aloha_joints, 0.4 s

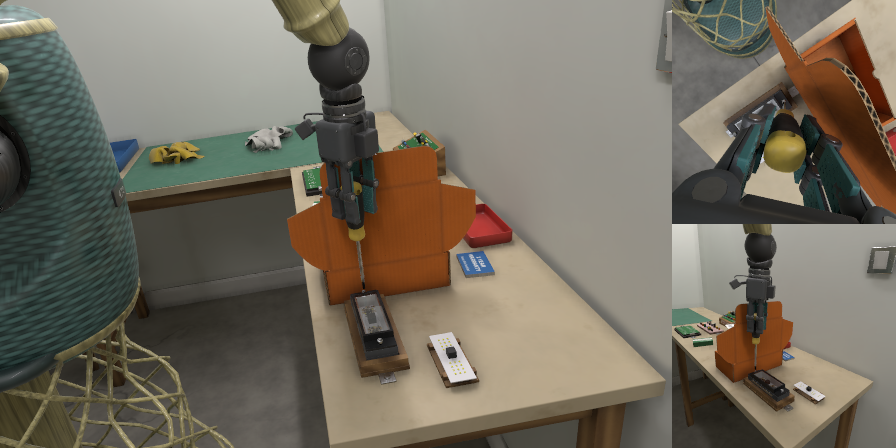R joints 153 -3 20 126 -7 -27 77, 562 -40 219, 0 6 -100, 78 62 4, 31. Torso joints 658. Camera 456 -809 549, 9 90 -42, 98 -15 -12
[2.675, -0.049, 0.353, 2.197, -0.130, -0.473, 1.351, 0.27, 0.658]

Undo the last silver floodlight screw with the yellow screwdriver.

[2.725, -0.197, 0.269, 2.195, 0.249, -0.489, 1.837, 0.19, 0.658]
